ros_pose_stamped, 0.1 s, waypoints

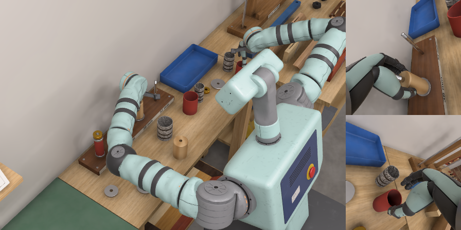R 435 -525 98, 0 -1 -100, 61 -79 1, 54, tips 13 6 105, 18 73 106, 3 73 105. L 620 -92 95, 0 1 -100, -61 79 1, 34, tips 13 -14 104, 19 -61 106, 3 -60 105. Base. Camera -168 884 1350, 38 -58 -72, -82 -57 3
right_pose: {position: {x: 0.4349, y: -0.5254, z: 0.0979}, orientation: {x: 0.946, y: 0.325, z: 0.001, w: 0.003}}
right_gripper: {position: 0.0543}
right_thumb: {thumb_x: 0.0125, thumb_y: 0.0061, thumb_z: 0.1045}
right_index: {index_x: 0.0177, index_y: 0.0729, index_z: 0.1056}
right_middle: {middle_x: 0.0031, middle_y: 0.0732, middle_z: 0.1051}
left_pose: {position: {x: 0.6200, y: -0.0925, z: 0.0951}, orientation: {x: -0.323, y: 0.947, z: 0.004, w: 0.004}}
left_gripper: {position: 0.0338}
left_thumb: {thumb_x: 0.0126, thumb_y: -0.0141, thumb_z: 0.1044}
left_index: {index_x: 0.0187, index_y: -0.0607, index_z: 0.1057}
left_middle: {middle_x: 0.0030, middle_y: -0.0603, middle_z: 0.1054}
base: {forward: 0.0000, left: 0.0000, turn_left: 0.000}

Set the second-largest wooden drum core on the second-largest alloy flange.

right_pose: {position: {x: 0.4345, y: -0.5257, z: 0.0979}, orientation: {x: 0.945, y: 0.326, z: 0.000, w: 0.003}}
right_gripper: {position: 0.0547}
right_thumb: {thumb_x: 0.0126, thumb_y: 0.0065, thumb_z: 0.1045}
right_index: {index_x: 0.0181, index_y: 0.0729, index_z: 0.1056}
right_middle: {middle_x: 0.0031, middle_y: 0.0730, middle_z: 0.1051}
left_pose: {position: {x: 0.6197, y: -0.0924, z: 0.0951}, orientation: {x: -0.323, y: 0.947, z: 0.001, w: 0.001}}
left_gripper: {position: 0.0477}
left_thumb: {thumb_x: 0.0125, thumb_y: -0.0069, thumb_z: 0.1044}
left_index: {index_x: 0.0186, index_y: -0.0697, index_z: 0.1056}
left_middle: {middle_x: 0.0030, middle_y: -0.0693, middle_z: 0.1054}
base: {forward: 0.0000, left: 0.0002, turn_left: 0.000}
